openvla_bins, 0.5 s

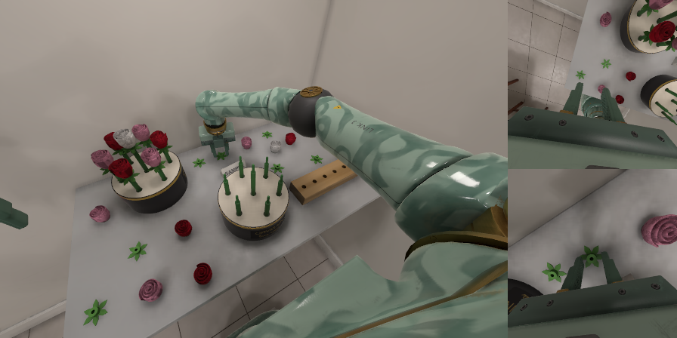R -122 -61 697, -2 57 82, 97 -17 15, 34. L -337 77 243, -4 62 79, 81 -44 39, 34. Base. Camera 508, 0 -65 -76

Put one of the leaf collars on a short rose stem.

128 131 132 128 128 128 30 128 128 128 128 128 128 80 128 128 128
